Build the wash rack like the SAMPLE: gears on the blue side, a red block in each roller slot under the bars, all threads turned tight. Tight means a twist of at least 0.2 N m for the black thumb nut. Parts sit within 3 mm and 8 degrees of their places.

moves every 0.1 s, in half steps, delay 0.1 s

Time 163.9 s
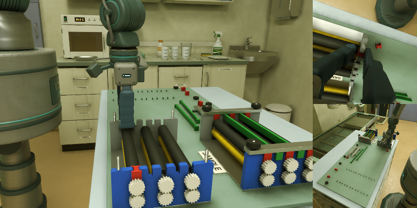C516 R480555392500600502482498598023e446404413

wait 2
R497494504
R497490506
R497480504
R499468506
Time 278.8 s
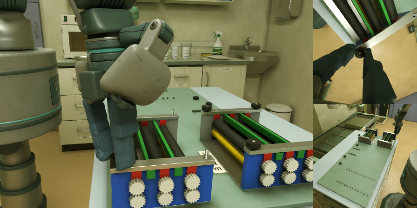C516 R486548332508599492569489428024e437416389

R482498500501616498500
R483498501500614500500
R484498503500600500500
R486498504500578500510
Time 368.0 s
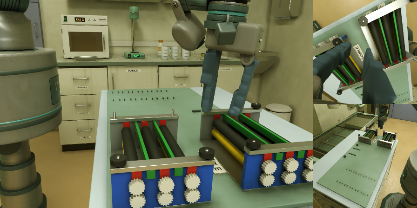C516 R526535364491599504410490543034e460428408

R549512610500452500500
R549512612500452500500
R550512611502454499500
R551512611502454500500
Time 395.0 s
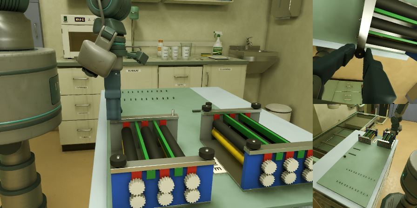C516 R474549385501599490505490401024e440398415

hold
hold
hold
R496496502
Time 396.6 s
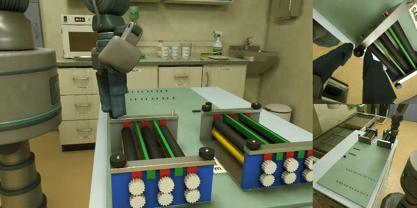C516 R477547386508599493576490436030e438396414

R504496513500404500500
R503496515499402498500
R500498515499398498500
R495498515500392500500
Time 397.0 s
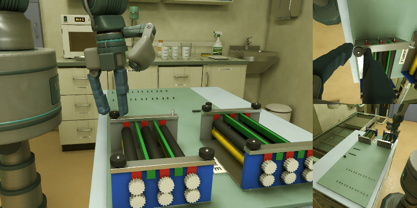C516 R478547388511599499599489493030e437396414

R495496516500388500500
R491496517500384500500
R486498514498382499500
R483498510500382500500
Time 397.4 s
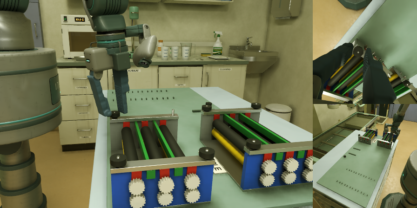C516 R477546391508599507572490569030e437397413

R483498508500384500500
R482498506498384501500
R482498502498384501500
R482498498500384500500
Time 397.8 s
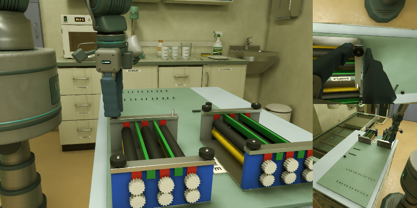C516 R474547393499599510483490598030e438398413

R483498494500384500500
R484498490497384501500
R488496488497384501500
R491496489499384501500
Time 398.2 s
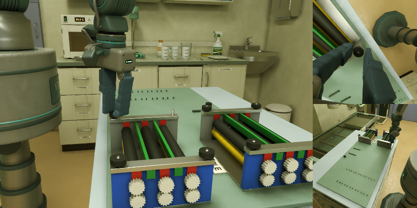C516 R471547391492599506420490560030e439398413

R494500487498384501500
R498504484498384501500
R502504486498384500500
R505504488498384500500
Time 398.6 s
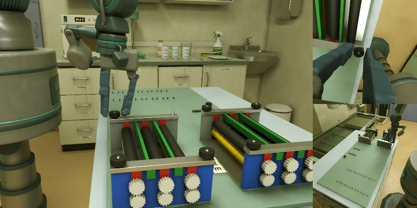C516 R470547387490599498403490478030e440398414

R507502491498394499500
R507500495499410502470
R504498498499440502500
hold
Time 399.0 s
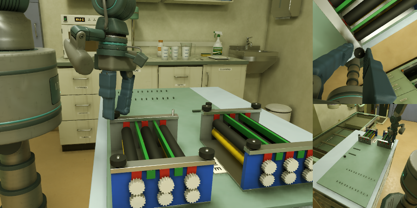C516 R472548386493599492442489419026e441398415

hold
hold
R498498501502500499500
hold
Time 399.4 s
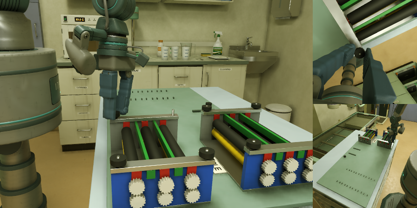C516 R472548386494599491447489416025e441398415

hold
hold
R495498504499532498500
R492498506499566498500
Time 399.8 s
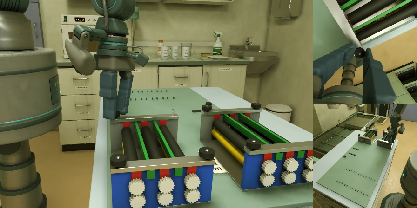C516 R472548386494599491440489421025e441398415

R492498509502592499500
R492498512501608498500
R495498513501614498500
R497498514501616498500
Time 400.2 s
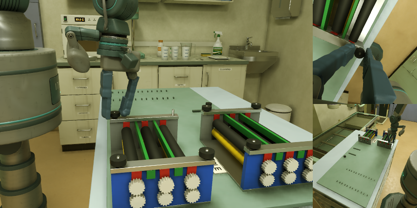C516 R471548388490599497404490473025e441399414

R498498514502616498500
R501498514502616500500
R504498513502618499500
R507498512502618499500
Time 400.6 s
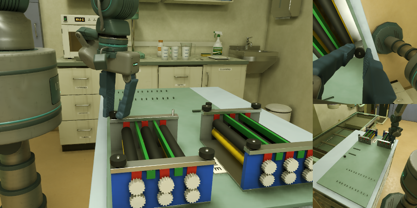C516 R471548390491599506417490555025e440399413

R508498509501616499500
R510498507500616500500
R511498504500616500500
R512498502502616498500
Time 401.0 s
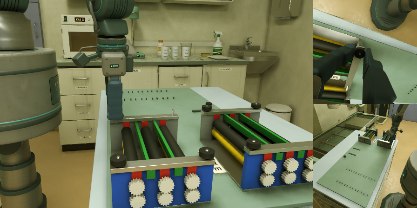C516 R474548392499599510489490599025e439399412

R510498497502616498500
R509498495502616499500
R508498494502618499500
R506498492502616499500
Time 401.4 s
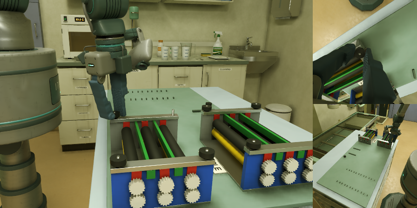C516 R477548391507599507568490573025e438398411

R504498491501612498500
R502498490501608498500
R498498491500602498500
R496498492502596498500
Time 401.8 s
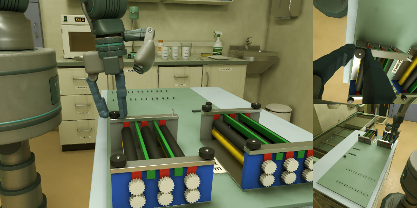C516 R478548388510600499600490500025e438398413

R495498493502594498500
R493498492499592498500
R492498493499590498500
R491498495499592498500
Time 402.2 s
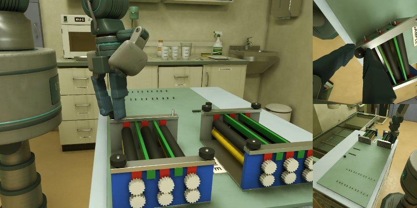C516 R477548386508599493577490436025e439397414

R490498496501596499500
R488498497501594498500
R490498498500586500500
R490498500500568500510
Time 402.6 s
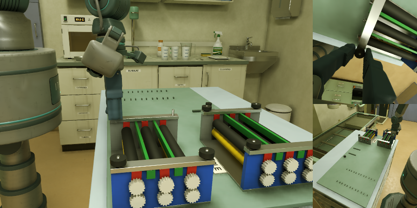C516 R475548385502599490519490402025e439398415

R494498500500536500505
hold
R498498502
hold
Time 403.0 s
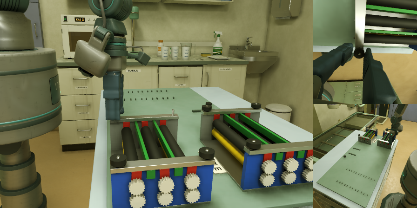C516 R474549385500599490496490401030e440398415

hold
hold
hold
R502494500500470500500
R506490499500436500500
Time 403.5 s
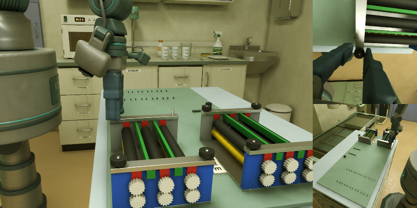C516 R474549385500599490498490401030e440398415

R508488502498416500500
R509490505498408500500
R510492507500406500500
R509496509500406500500
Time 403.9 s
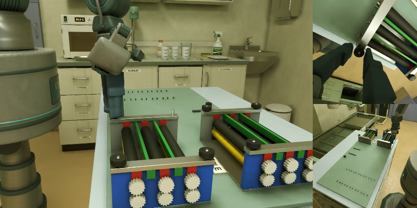C516 R477547385506599491557489419030e438397415

R507496510500406500500
R504498513500404500500
R502496513499402498500
R498498516499398498500
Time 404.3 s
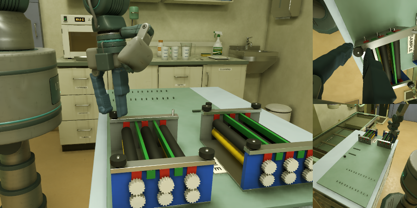C516 R478547387509599496593490466030e438397414

R496498517500392500500
R495498516500388500500
R492496515500386500500
R486500514500384500500
